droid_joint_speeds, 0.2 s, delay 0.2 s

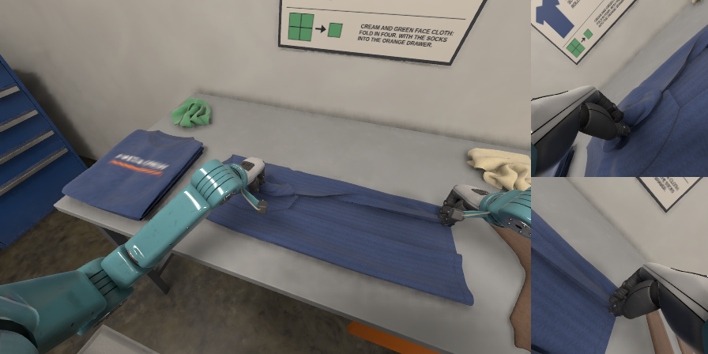R joints 74 51 -79 93 -140 53 -125, 613 -282 860, 9 0 -100, 100 0 9, 0, tips 13 37 125, 22 49 125, 2 51 126. L joints 25 23 -25 119 3 -77 33, 538 191 869, 26 0 -96, -96 0 -26, 0, tips 15 -39 125, 22 -52 126, 5 -49 125. Torso joints 275. Base. Head 20 46. Camera 156 28 1332, 66 24 -72, 34 -94 0

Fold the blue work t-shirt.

[-0.02, 0.00, 0.00, 0.01, -0.02, -0.01, 0.02, 1.00, -0.019, -0.127, 0.072, 0.014, 0.117, 0.055, -0.009, 0.084, 0.029, -0.04, 0.00, -0.01, -0.02, -0.02, 0.05, 0.01, 1.00, -0.016, 0.135, 0.075, 0.011, -0.111, 0.056, -0.003, -0.088, 0.028, 0.000, 0.000, 0.000, 0.00, 0.00, 0.00]
